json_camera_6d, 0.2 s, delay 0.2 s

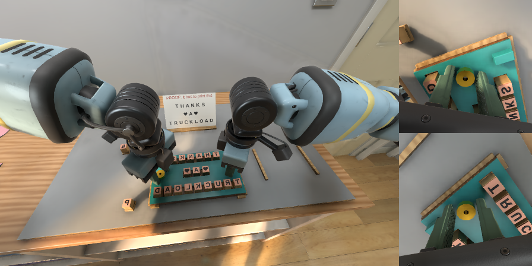R 87 93 401, -1 68 73, -36 68 -64, 31. L -103 109 385, -1 68 73, 45 -65 61, 31. Base. Head 0 47. Camera 1223, 0 -68 -73
{"right": {"position": [0.087, 0.093, 0.401], "rotation": [0.933, 0.266, -0.243, -0.360, 0.678, -0.640], "gripper": 0.031}, "left": {"position": [-0.103, 0.109, 0.385], "rotation": [-0.891, -0.335, 0.306, 0.454, -0.648, 0.611], "gripper": 0.031}, "base": [0.000, 0.000, 0.000], "head": [0.000, 0.820]}

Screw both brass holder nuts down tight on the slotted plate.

{"right": {"position": [0.087, 0.092, 0.401], "rotation": [0.938, 0.254, -0.235, -0.346, 0.683, -0.643], "gripper": 0.000}, "left": {"position": [-0.103, 0.108, 0.385], "rotation": [-0.897, -0.326, 0.299, 0.442, -0.651, 0.617], "gripper": 0.000}, "base": [0.000, 0.000, 0.000], "head": [-0.002, 0.820]}
